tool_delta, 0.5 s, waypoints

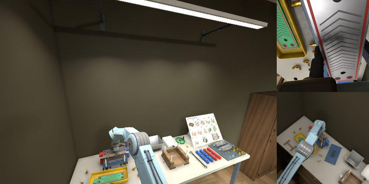R -184 673 655, 0 100 0, -29 0 96, 56. Base. Camera 773, 0 21 98, 100 0 0

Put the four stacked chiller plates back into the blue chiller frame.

R499499505499500500490 B500500500
